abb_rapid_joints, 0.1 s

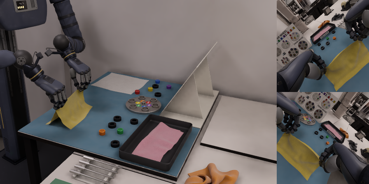R joints 29 51 -54 110 42 -51 28, 486 -177 100, -5 10 -99, 90 44 0, 0, tips 15 41 122, 21 54 124, 4 56 124, -13 52 121, -27 54 109. L joints 16 9 -53 110 -14 -88 58, 443 -9 99, 5 -6 -100, -100 -7 -4, 0, tips 15 -43 123, 21 -57 125, 4 -56 124, -13 -52 122, -28 -54 109. Torso joints 770. Base. Camera 1384 -927 670, -51 75 -41, 82 57 2
T_ROB_R: MoveAbsJ [29.2,51.2,-53.5,109.7,42.4,-50.5,27.7], vmax, fine, tool0;
T_ROB_R: g_MoveTo 0.0;
T_ROB_R: Set_thumb [15.1,40.6,122.4];
T_ROB_R: Set_index [20.9,54.1,124.5];
T_ROB_R: Set_middle [4.0,55.5,124.4];
T_ROB_R: Set_ring [-12.6,51.8,121.4];
T_ROB_R: Set_little [-27.0,54.0,109.1];
T_ROB_L: MoveAbsJ [15.6,8.8,-53.2,109.6,-13.8,-88.0,58.1], vmax, fine, tool0;
T_ROB_L: g_MoveTo 0.0;
T_ROB_L: Set_thumb [15.0,-42.7,122.5];
T_ROB_L: Set_index [20.7,-56.9,124.7];
T_ROB_L: Set_middle [4.0,-56.3,124.5];
T_ROB_L: Set_ring [-12.6,-51.9,121.9];
T_ROB_L: Set_little [-27.8,-54.4,109.5];
Set_torso [769.6];
Set_base [0.0,0.0,0.0];

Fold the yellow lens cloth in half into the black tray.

T_ROB_R: MoveAbsJ [29.8,51.7,-53.1,110.8,42.9,-51.7,28.2], vmax, fine, tool0;
T_ROB_R: Set_thumb [15.6,45.1,120.9];
T_ROB_R: Set_index [20.5,49.4,122.8];
T_ROB_R: Set_middle [4.0,54.8,123.8];
T_ROB_R: Set_ring [-12.6,51.7,121.4];
T_ROB_R: Set_little [-27.1,53.9,109.1];
T_ROB_L: MoveAbsJ [16.1,8.6,-52.6,110.7,-12.6,-89.5,56.9], vmax, fine, tool0;
T_ROB_L: Set_thumb [16.2,-47.8,120.8];
T_ROB_L: Set_index [20.4,-51.8,122.9];
T_ROB_L: Set_middle [4.1,-54.7,123.7];
T_ROB_L: Set_ring [-12.6,-51.8,121.9];
T_ROB_L: Set_little [-27.7,-54.8,109.5];
